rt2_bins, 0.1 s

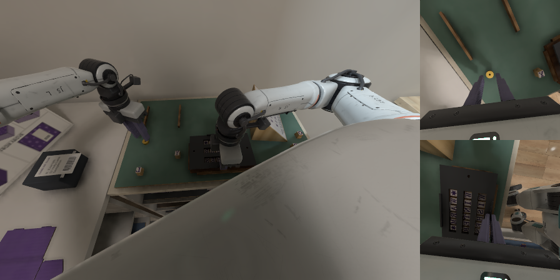R 294 -174 63, 0 0 -100, -91 41 0, 4. L 558 47 61, 0 0 -100, -72 -69 0, 35. Base. Head -28 55. Camera 133 -34 512, 50 -27 -82, -48 -88 0

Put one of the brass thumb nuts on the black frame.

0 128 128 126 128 128 128 255 128 128 128 128 128 128 185 128 128 128 128 128
